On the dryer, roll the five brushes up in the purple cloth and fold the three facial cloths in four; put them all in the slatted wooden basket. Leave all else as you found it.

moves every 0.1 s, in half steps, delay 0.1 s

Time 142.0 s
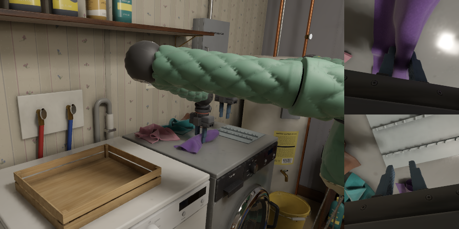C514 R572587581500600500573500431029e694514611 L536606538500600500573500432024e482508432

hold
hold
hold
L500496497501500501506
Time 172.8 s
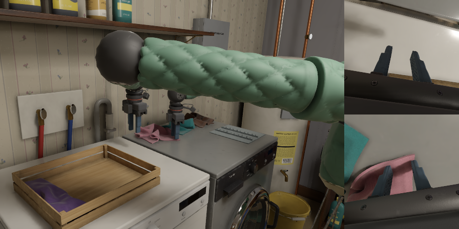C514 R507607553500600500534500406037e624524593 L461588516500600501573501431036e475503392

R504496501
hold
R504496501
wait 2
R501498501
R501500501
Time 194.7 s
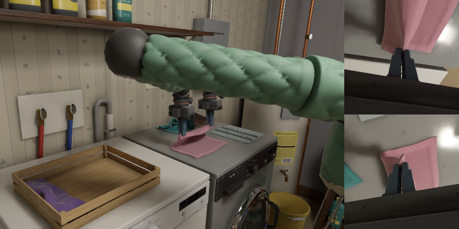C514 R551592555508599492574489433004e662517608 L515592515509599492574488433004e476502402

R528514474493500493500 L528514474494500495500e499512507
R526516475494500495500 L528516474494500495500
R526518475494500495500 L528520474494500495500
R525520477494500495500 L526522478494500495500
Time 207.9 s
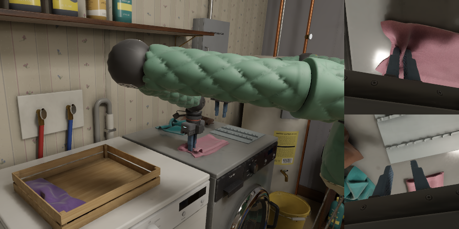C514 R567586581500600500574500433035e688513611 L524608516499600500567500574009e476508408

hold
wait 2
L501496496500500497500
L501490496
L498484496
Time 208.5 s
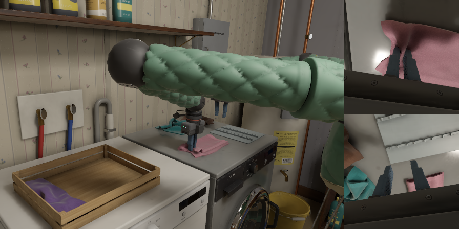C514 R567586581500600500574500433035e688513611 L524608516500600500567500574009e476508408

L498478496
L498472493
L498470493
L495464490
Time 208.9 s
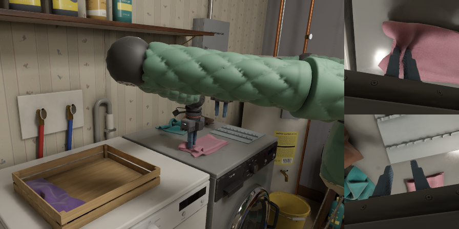C514 R567586581500600500574500433035e689513611 L524603515500600500567500574009e476506406

L494458489
L493448487e501478487
L491438486e501476482
L490432485e502472480
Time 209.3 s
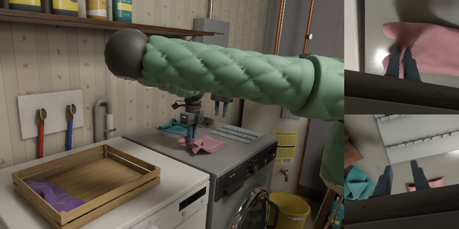C514 R567586581500600500574500433035e689513611 L522593513500600500567500574009e476500401

L491428483e502472477
L491428483e502472477
L491430483e502478480
L490430485e502480480
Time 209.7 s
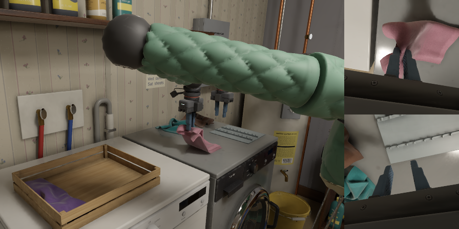C514 R567586581500600500574500433035e689513611 L520579510500600500567500574009e476494395

L493432487e504480487
L493434487e504480487
L493432487e505478489
L493432487e504480487
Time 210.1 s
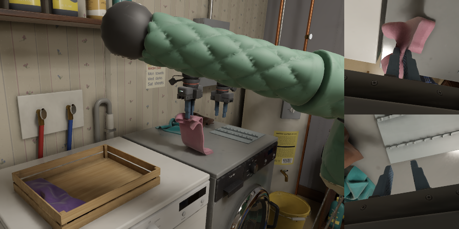C514 R567586581500600500574500433035e688513611 L518566508500600500567500574009e478488390

L494432489e504480487
L495430487e505480491
L497436489e505482491
L497456492e503490497
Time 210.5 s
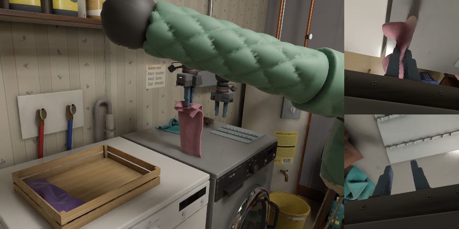C514 R567586581500600500574500433035e688513611 L517552506500600500567500574009e479483386

Le500498506
hold
hold
L501498499
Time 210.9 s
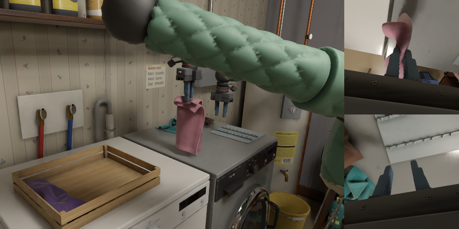C514 R567586581500600500574500433035e688513611 L517550505500600500567500574009e479482385

hold
hold
hold
hold
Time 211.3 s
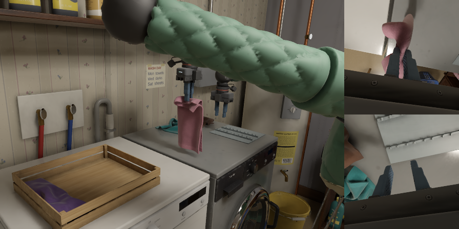C514 R567586581500600500574500433035e688513611 L517550505500600500567500574009e479482385

hold
hold
hold
hold
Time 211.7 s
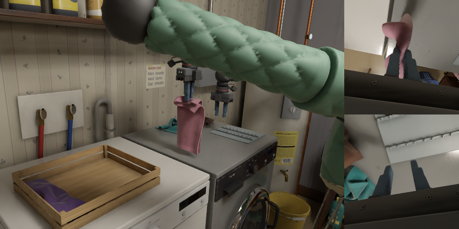C514 R567586581500600500574500433035e688513611 L517550505500600500567500574009e479482385

hold
hold
hold
hold
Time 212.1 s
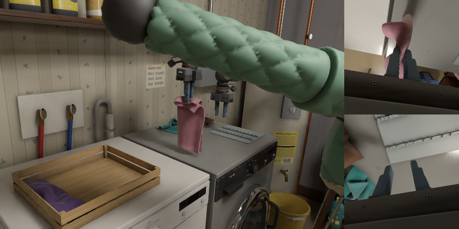C514 R567586581500600500574500433035e688513611 L517550505500600500567500574009e479482385

hold
hold
hold
hold
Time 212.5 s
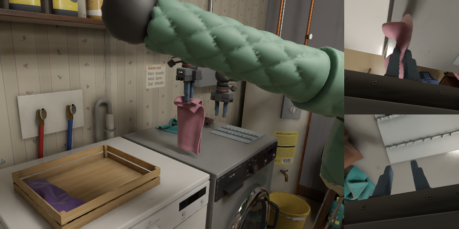C514 R567586581500600500574500433035e688513611 L517550505500600500567500574009e479482385

hold
hold
hold
hold
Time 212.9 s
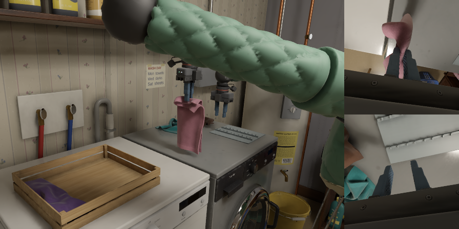C514 R567586581500600500574500433035e688513611 L517550505500600500567500574009e479482385

hold
R496496502 L504498501
R490494507 L507500504
R486492512 L509504508
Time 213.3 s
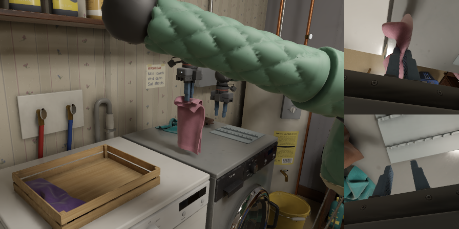C514 R566586581500600500574500433035e688513611 L518551506500600500567500574009e479482386

R483492515 L512508511
R481494518501500501500 L515510514
R478496518 L519512515
R471496519 L522516518
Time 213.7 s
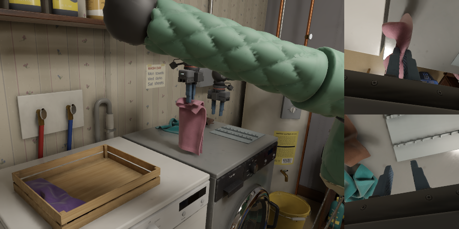C514 R562585585500600500574500433035e685513610 L520553509500600500567500574009e479482390

R462496519 L526522522
R454496520 L529528527
R448498517 L531536532
R447498513 L534540534e502516562
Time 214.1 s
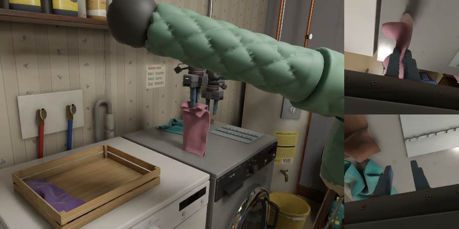C514 R552585590500600500574500433035e677513610 L526559515500600500567500574009e479484399

R451496509 L534538534e503514561
R458496504 L533536532e503518558
R463496501 L532536530e503524558
R465498500 L533538532e506526563
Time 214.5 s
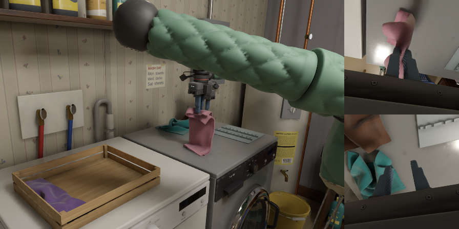C514 R543585591500600500574500433035e668513609 L532568522500600500567500574009e480486410

R465498500 L534538534e506526561
R467502497 L533540532e507528559
R470500494 L532538533
R477500492 L529534530
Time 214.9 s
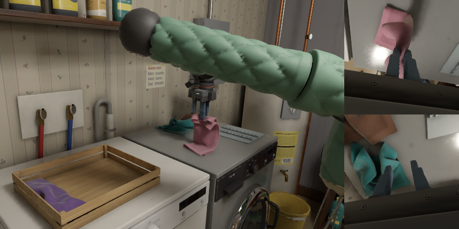C514 R536586591500600500574500433035e661514607 L539576530500600500567500574009e482490421

R481500493 L531532529
R486500492 L529528527
R487500490 L529526527
R488500492e471502492 L528526526e511522546
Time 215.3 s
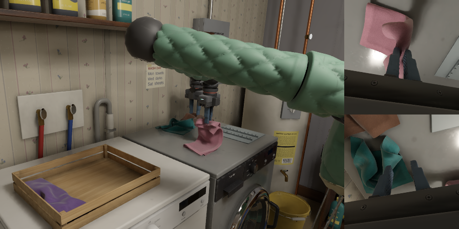C514 R533586590500600500574500433035e658514607 L545583536500600500567500574009e484494431

R490500493e471502492 L525524523e513520545
R491498492e473506494 L525520523e513520542
R493498490 L525518523
R494498492 L525518523
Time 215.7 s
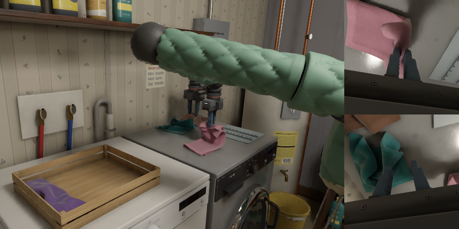C514 R531587589500600500574500433035e656514606 L550588542500600500567500574009e487496439

R494498495 L522516521
L513508512
hold
R501496496 L500496497
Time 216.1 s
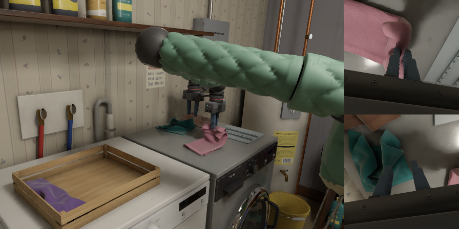C514 R530587589500600500574500433035e655514606 L553591545500600500567500574009e488498443

hold
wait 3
L500496497
hold
hold
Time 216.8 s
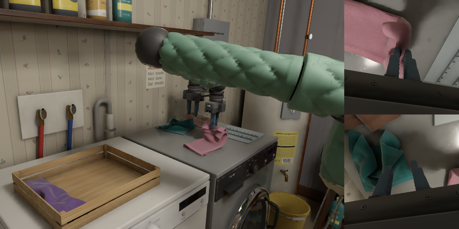C514 R530587589500600500574500433035e655514606 L553591545500600500567500574009e488497443

L488492483
L476486470499500501500
L469486463e488494469
L471488461497500503497e491494475
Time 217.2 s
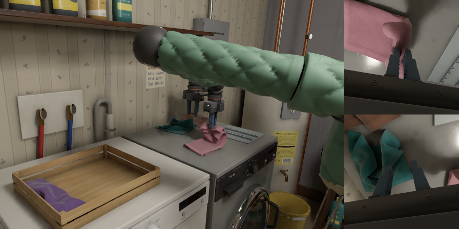C514 R530587589500600500574500433035e655514606 L549589540500600499567501574009e486496438

L469492463496500504500
L471494464495500506500
L468498461495500506500
L466500460493500507500
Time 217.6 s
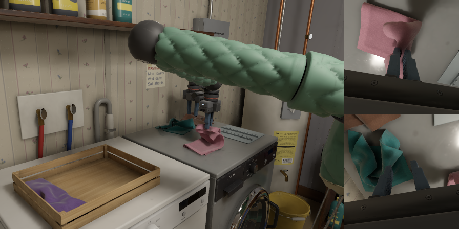C514 R530587589500600500574500433035e655514606 L542589533496600496567506574008e484494431

L465504459492500509500
L463504460492500509500e495496485
L466508463490500507500
L471508467490500507500
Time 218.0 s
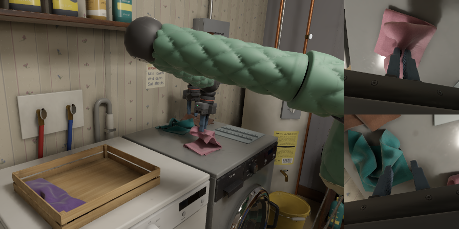C514 R530587589500600500574500433035e655514606 L535590526491599490567514573008e483492427

L478510471492500509500
L481510474493500507500
L484512479495500506500
L485514481495500506500
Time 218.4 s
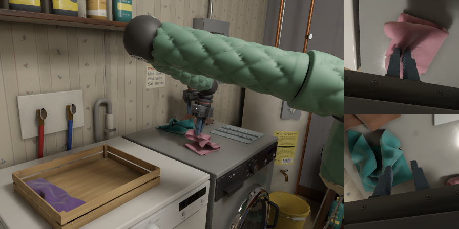C514 R530587589500600500574500433035e655514606 L531593521486598485566520573008e482492425

L490514485496500504500
L494514489497500503500
L498514496e500514511
L503516500501500499500e500516511
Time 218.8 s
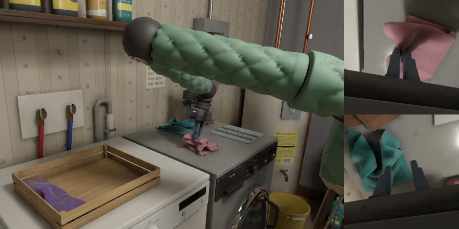C514 R530587589500600500574500433035e655514606 L529596519484597483565523572008e482493425

L506514503504500496500
L507516504505500494500
L509514505507500493500
L509514505508500494500
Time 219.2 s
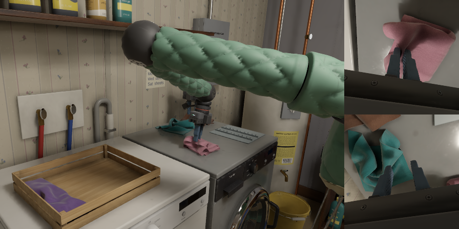C514 R530587589500600500574500433035e655514606 L530600520488598486566518573008e481496425

L506510505508500494500
L506512505510500493500
L506510505510500493500
L507510504508500491500
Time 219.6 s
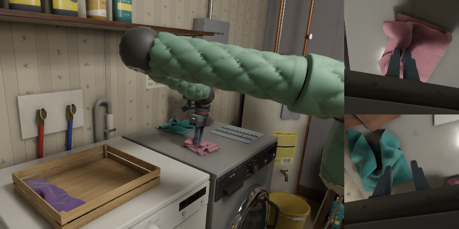C514 R530587589500600500574500433035e655514606 L531603522492599492567511574008e480500422

L507508504508500491500
L507508504510500493500
L506506503508500494500
hold
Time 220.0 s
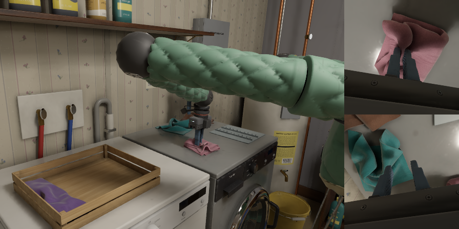C514 R530587589500600500574500433035e655514606 L532605523497600498567503574007e479503420

hold
hold
L503488500500500500500
L504474501e503490508
L506470503500502500500
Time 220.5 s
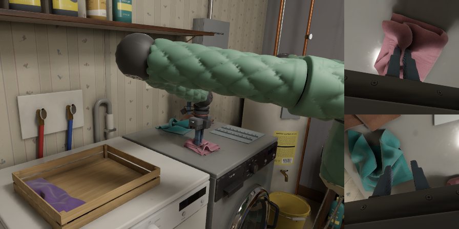C514 R530587589500600500574500433035e655514606 L533603523498600498567503574007e479502420

L507470504
L510472507
L512472511
L516474515501500499500
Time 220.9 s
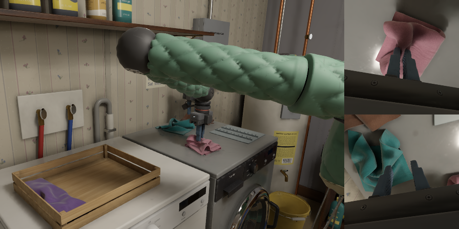C514 R530587589500600500574500433035e655514606 L534598524498600498568503574007e480499421

L519474518503500497500
L522476521503500497500
L522480521503500497500
L523484522e509502531
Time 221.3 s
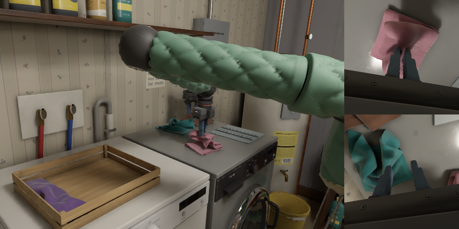C514 R530587589500600500574500433035e655514606 L538593529499600499568501574007e481498424

L523488522e511502535
L525492523e509504534
L523496522501500499500
L525500523
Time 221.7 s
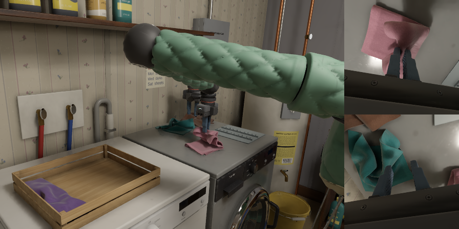C514 R530587589500600500574500433035e655514606 L542592534500600499567501574007e483497430

L523502525
L525506526
L525508523
L517506514
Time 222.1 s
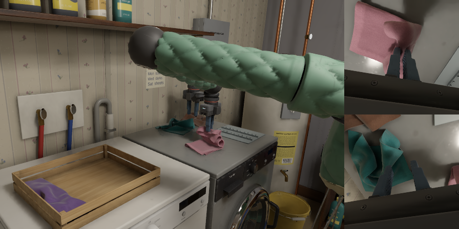C514 R530587589500600500574500433035e655514606 L547593539500600500568500574007e485499437

hold
hold
L498496496
hold
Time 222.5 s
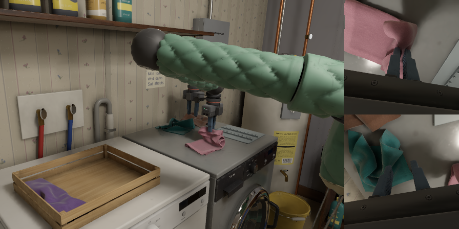C514 R530587589500600500574500433035e655514606 L549594540500600500567500574007e486499438

hold
hold
L490490485500500503500
L478484471499500504500e494490480
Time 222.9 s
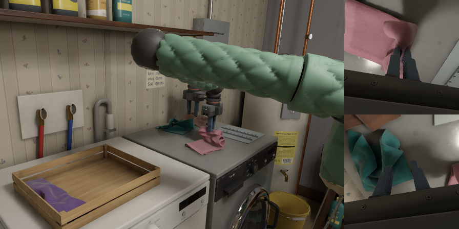C514 R530587589500600500574500433035e655514606 L549594541500600500567500574007e486498437

L471482464496500504500
L472486468496500504500
L474490470496500504500
L477494472496500504500
